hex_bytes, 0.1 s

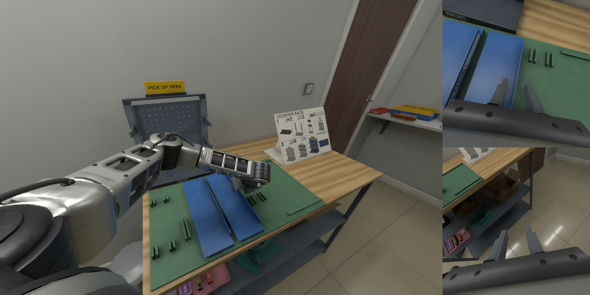R 524 393 -27, 13 67 73, 99 0 -17, 35. L 70 462 475, -24 79 56, 92 0 40, 35. Base. Head 35 30. Camera 518, 0 50 87, 100 0 0

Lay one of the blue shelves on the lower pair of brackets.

800800800800800800ADD7F5801840800800800AF6800800800800800
